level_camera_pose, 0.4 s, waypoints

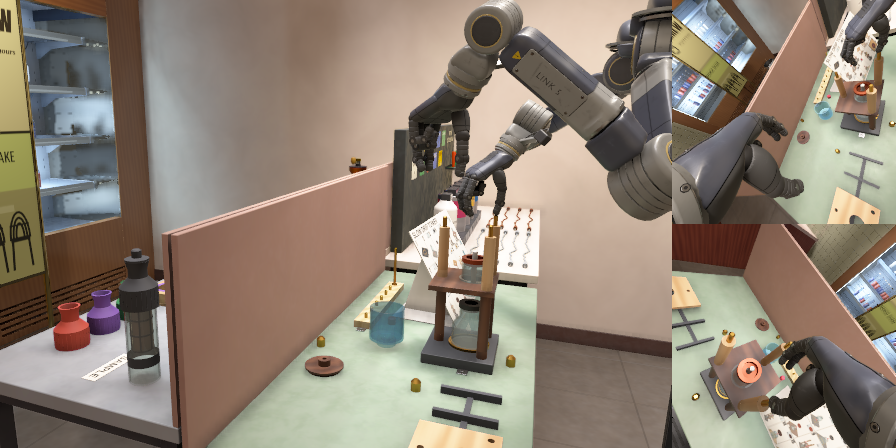R 343 217 1198, 1 100 0, -99 1 -14, 50, tips 14 14 124, 24 79 125, 7 80 125, -10 40 66, -22 39 59. L 178 86 881, 0 100 0, 48 0 -88, 72, tips 16 -3 124, 24 -90 126, 7 -90 125, -10 -40 66, -21 -39 59. Base. Camera 559, 0 21 98, 100 -1 0
R586554549501600500401501486050t500500500i500500500m500500500r500500500l500500500 L544521470500600500548500412072t500500500i500500500m500500500r500500500l500500500 B500500500

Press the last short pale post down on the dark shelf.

R586555550500600500401500486051t501499500r500500499l501500499 L544524470501600500548500412087t499508500i500492499m500492500r500500499l500499499
